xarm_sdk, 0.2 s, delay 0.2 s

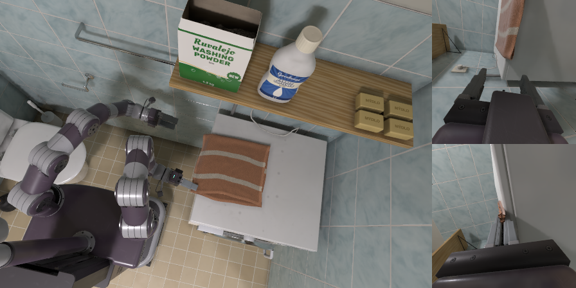R 263 -354 858, -14 -98 -14, 2 13 -99, 8. L 526 -184 898, 0 -98 -20, 1 20 -98, 75. Camera 80 -358 2062, 32 -4 -95, 22 -97 11
right.set_servo_cartesian([262.6, -354.4, 857.7, -97.8, 0.0, 171.6])
right.set_gripper_position(71)
left.set_servo_cartesian([526.4, -183.9, 897.9, -101.7, 0.5, 179.7])
left.set_gripper_position(677)

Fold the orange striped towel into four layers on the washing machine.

right.set_servo_cartesian([262.4, -353.9, 858.8, -97.8, 0.1, 171.6])
right.set_gripper_position(75)
left.set_servo_cartesian([526.3, -183.8, 898.1, -101.7, 0.5, 179.7])
